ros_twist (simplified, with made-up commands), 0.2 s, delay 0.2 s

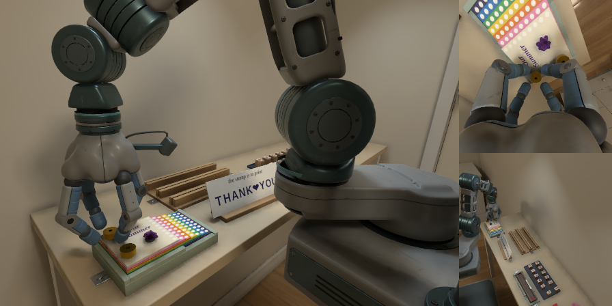R 357 383 864, 0 0 -100, -30 95 0, 36, tips 0 -27 157, 28 0 158, 0 28 157, -28 0 157. Base. Camera -45 471 1106, 74 -61 -29, -63 -77 4

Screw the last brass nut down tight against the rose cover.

twist: {linear: {x: -0.001, y: -0.003, z: -0.002}, angular: {x: 0.01, y: 0.00, z: 2.05}}
gripper: {position: 0.036}
thumb: {thumb_x: 0.000, thumb_y: 0.000, thumb_z: 0.000}
index: {index_x: 0.000, index_y: 0.000, index_z: 0.000}
middle: {middle_x: 0.000, middle_y: 0.000, middle_z: 0.000}
ring: {ring_x: 0.000, ring_y: 0.000, ring_z: 0.000}
cmd_vel: {linear: {x: 0.000, y: 0.000}, angular: {z: 0.00}}
